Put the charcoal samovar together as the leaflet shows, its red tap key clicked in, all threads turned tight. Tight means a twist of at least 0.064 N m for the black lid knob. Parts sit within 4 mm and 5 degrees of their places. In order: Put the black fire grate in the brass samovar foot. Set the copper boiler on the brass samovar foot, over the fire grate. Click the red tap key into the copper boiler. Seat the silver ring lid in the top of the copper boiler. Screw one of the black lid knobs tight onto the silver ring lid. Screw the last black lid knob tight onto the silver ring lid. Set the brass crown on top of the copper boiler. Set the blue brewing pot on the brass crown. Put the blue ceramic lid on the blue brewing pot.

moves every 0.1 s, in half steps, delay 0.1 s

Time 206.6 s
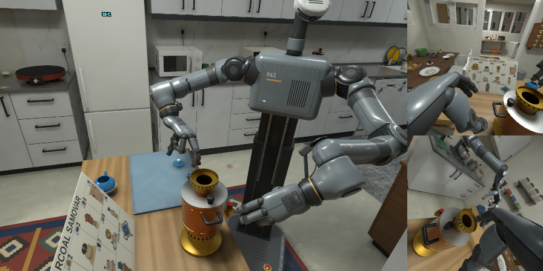C528 R486611423492596472579489440096t517487622i529607623m506607625r487540566e467591539 L535614371461577551580500560061t516491624i527415625m506414624r487459566e641586421

R414534548497548484500
R418534547497548484500
R422536545497548484500
R422538547497548484500
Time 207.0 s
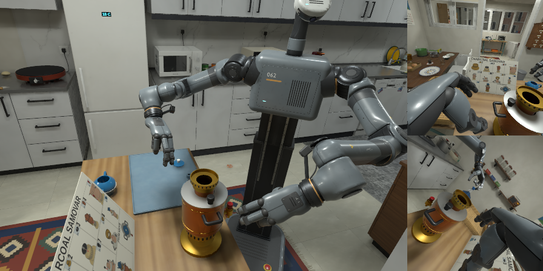C528 R468617433494596472551478417096t517487622i529607623m506607625r487540566e474595554 L535615370461577551580500560061t516491624i527415625m506414624r487459566e641586420

R422538547497548484500
R423538544498548486500
R427540543498548486500
R429540542496548486500
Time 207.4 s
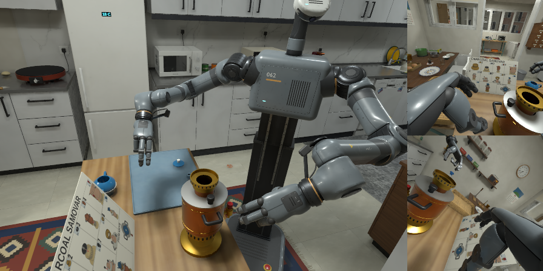C528 R449626443496596471510472405096t517487622i529607623m506607625r487540566e481600563 L535615371461577551580500560061t516491624i527415625m506414624r487459566e641586421

R429542542495548485500
R427546543497548484500
R427546543497548484500
R427548543498548486500
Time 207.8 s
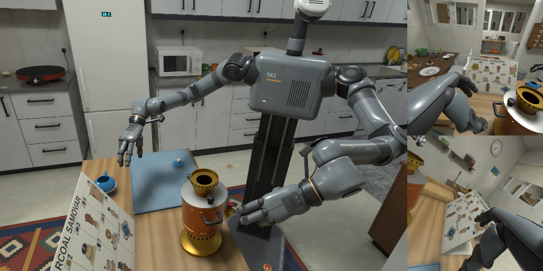C528 R436633450497595470477470408096t517487622i529607623m506607625r487540566e488605566 L535615370461577551580500560061t516491624i527415625m506414624r487459566e641586421

R427552543498548486500
R426554541497546484500
R423558543497546484500
R421564543498548486500
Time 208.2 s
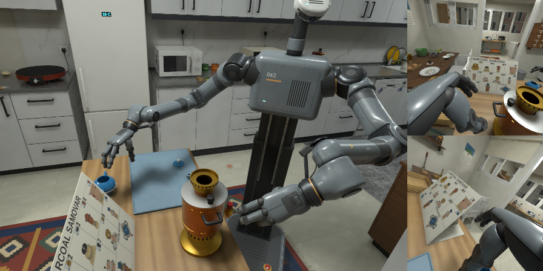C528 R418644460498595468438474426096t517487622i529607623m506607625r487540566e493611563 L535615370461577551580500560061t516491624i527415625m506414624r487459566e641586421

R422570545498548486500
R424574542498544486500
R436572534500536489500
R451566528500528491500
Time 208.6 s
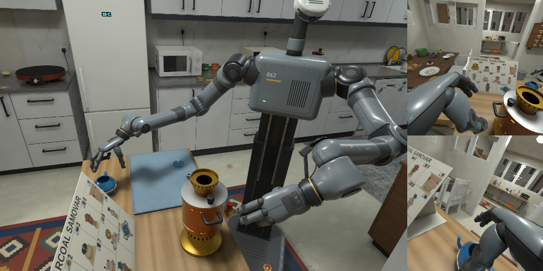C528 R402658469497594467415481452096t517487622i529607623m506607625r487540566e495617554 L535615370461577551580500560061t516491624i527415625m506414624r487459566e641586421

R465554520500516496500
R477540512499506498500
R488524507500502500500
hold
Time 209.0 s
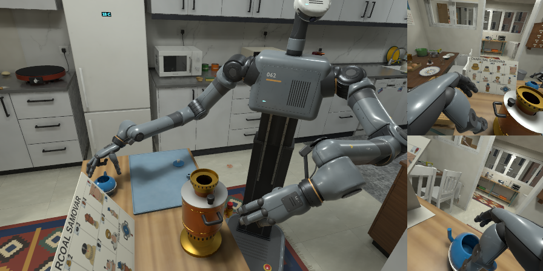C528 R396668473497594467409483461096t517487622i529607623m506607625r487540566e493619547 L535615370461577551580500560061t516491624i527414625m506414624r487459566e641586421

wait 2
R497506503
hold
R497508503
R496508502
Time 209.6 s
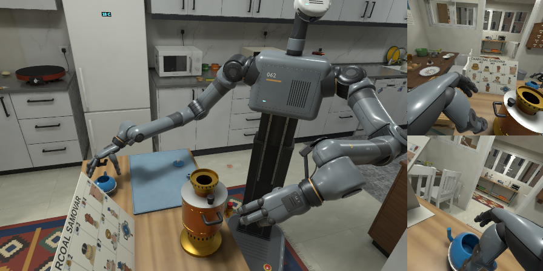C528 R396668473496594467409483461096t517487622i529607623m506607625r487540566e494620546 L535615370461577551580500560061t516491624i527415625m506414624r487459566e641586421

R498508501
hold
hold
hold
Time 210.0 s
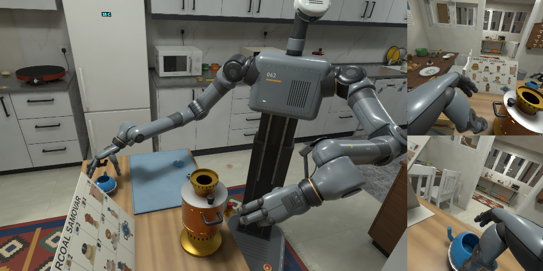C528 R396669473496594467409483461096t517487622i529607623m506607625r487540566e494620546 L535615370461577551580500560061t516491624i527415625m506414624r487459566e641586421

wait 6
R492512501
R487522499501500497500
R486534497
R488542498499498498500
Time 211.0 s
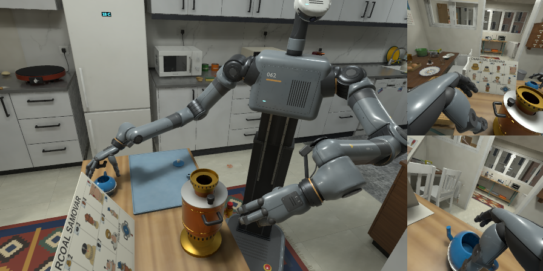C528 R394671472497594467409484462096t517487622i529607623m506607625r487540566e493619545 L535615370461577551580500560061t516491624i527415625m506414624r487459566e641586421

R494546501
R496544502
R498538501
R496528502
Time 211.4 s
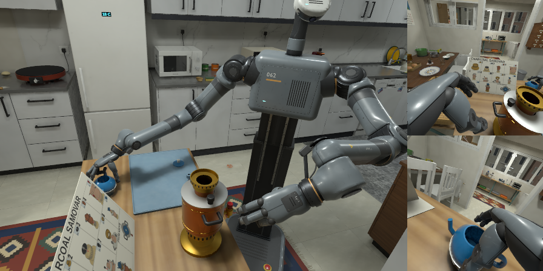C528 R393679472498594467409484461096t517487622i529607623m506607625r487540566e491619541 L535615370461577551580500560061t516491624i527415625m506414624r487459566e641586421

R496518502
hold
hold
Rt500509502i499493502m500497500
Rt500511502i499490502m500495500
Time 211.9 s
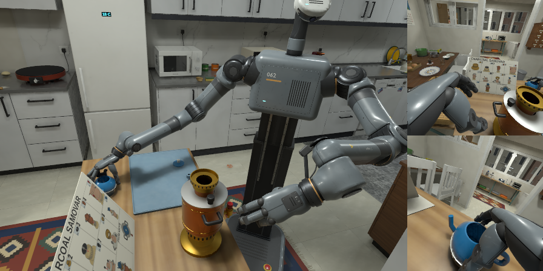C528 R393681472497594467409484461096t517487622i529607623m506607625r487540566e491619540 L535615370461577551580500560061t516491624i527415625m506414624r487459566e641586421

hold
Rt500503501i500499500m500495500
Ri500501500m500495500
Rm500495500
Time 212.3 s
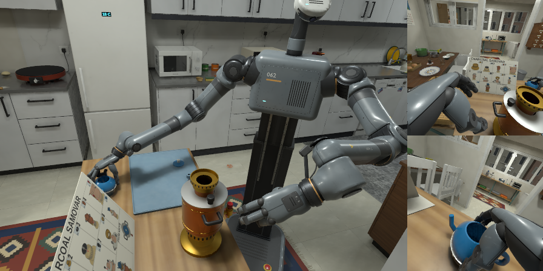C528 R394682472498594467409484461092t517492623i528600625m506602625r487540566e491619540 L535615370461577551580500560061t516491624i527415625m506414624r487459566e641586421

Rt500507502i500496501m500498500
Rt500518503i499490502m500494501r500500498
Rt500529502i499486502m500489500r500500497
Rt501532502i499485502m500486500
Rt501530502r500500497
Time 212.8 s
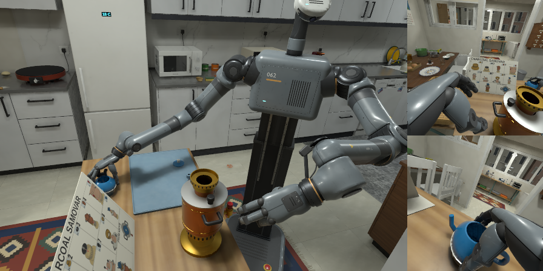C528 R394681472498594467409484461090t517493624i528600625m506600625r487540565e491619540 L535615370461577551580500560061t516491624i527415625m506414624r487459566e641586421

Rr500500497
hold
Rr500500497
hold
R496502502
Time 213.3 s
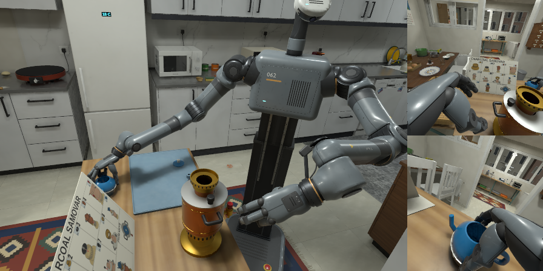C528 R394681472498594467409485461089t517494624i528599625m506600625r487540560e491619540 L535615370461577551580500560061t516491624i527415625m506414624r487459566e641586421

R498476501r500501498
R503444497
R524420485
R549412477t503530502r500501499
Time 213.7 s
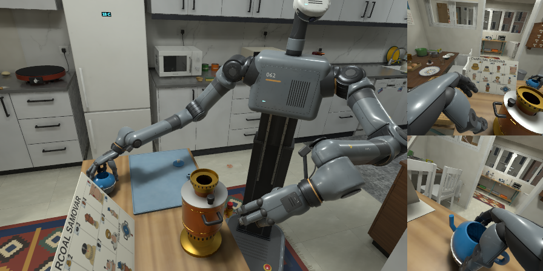C528 R395673471498594467409484461089t516494623i528599625m506600625r487541558e492619543 L534615370461577551580500560061t516491624i527414625m506414624r487459566e641586421

R561414469
R565420465
R569424459
R572428460
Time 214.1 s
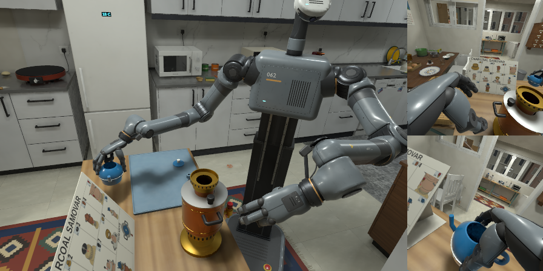C528 R409655464497595467409484461089t516494624i528599625m506600625r487542557e499623548 L535615370461577551580500560061t516491624i527414625m506414624r487459566e641586420

R574428459
R576430460
R577430457
R579432457t504530502r500501499
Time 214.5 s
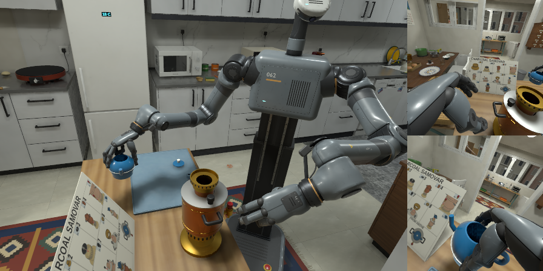C528 R425640455497595467409484461089t516494624i528599625m506600625r487542557e505625547 L535615370461577551580500560061t516491624i527415625m506414624r487459566e641586420

R579434457
R581436456
R581436456
R581438456
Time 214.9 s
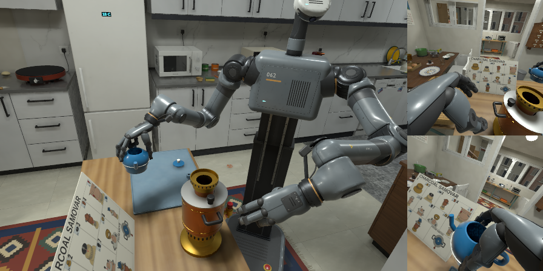C528 R443625445498595467409484461089t517494624i528599625m506599625r486543556e507628542 L535615370461577551580500560061t516491624i527415625m506414624r487459566e641586420

R583440455
R585440454e482500423
R583444455e479496417
R584446457500498500500e482494408
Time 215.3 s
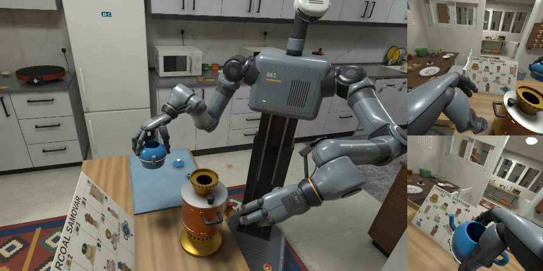C528 R461612435498594467409484461089t517494624i528599625m506599625r486543556e507629533 L535615370461577551580500560061t516491624i527415625m506414624r487459566e641586421

R586448456e488490398
R587450455e491486390
R590454452499498498500e499482387
R590462452e508478388
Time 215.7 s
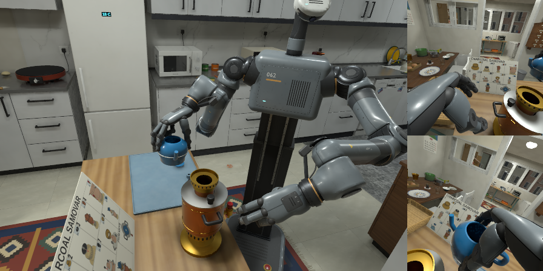C528 R477603426498594467409484461089t518494624i528599625m506599625r486543556e505628518 L535615370461577551580500560061t516491624i527415625m506414624r487459566e641586421

R591474454500498500500e516476397
R586490458e524480409
R566514467e526488439
R543536479t501529502e523496468
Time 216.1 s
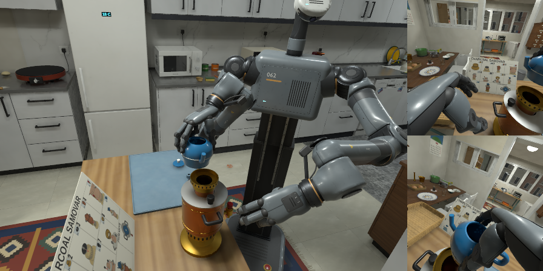C528 R499597414497594467410484460089t518494624i528599625m506599625r486543556e507625503 L535615370461577551580500560061t516491624i527415625m506414624r487459566e641586421

R521542493
R505538502
R497522503
hold
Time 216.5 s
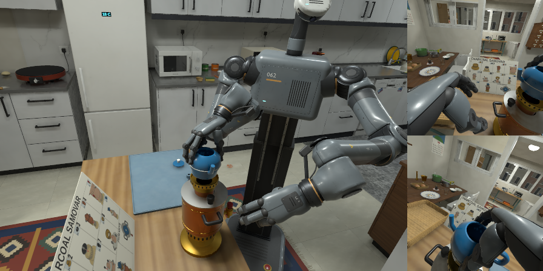C528 R504605412498595467410484460089t517494624i528599625m506599625r486543556e510626505 L535615370461577551580500560061t516491624i527414625m506414624r487459566e641586421

hold
hold
R498502505
hold
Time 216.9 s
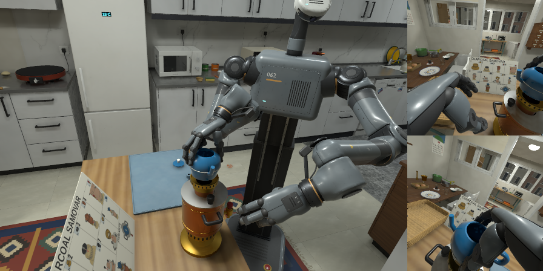C528 R504605412498595467410484460089t517494624i528599625m506599625r486543556e510627505 L535615370461577551580500560061t516491624i527415625m506414624r487459566e641586421

R497506508499498498500
R499512507501498497500
R499520507502496499500
R501524506504496498500
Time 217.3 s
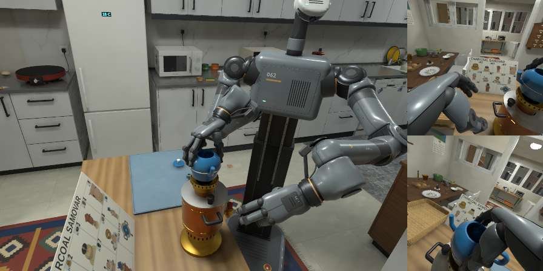C528 R504607412499595468410485459089t517494624i528599625m506599625r486543556e510627507 L535615370461577551580500560061t516491624i527415625m506414624r487459566e641586421

R499526507
R499524507
R499518507
R498514505
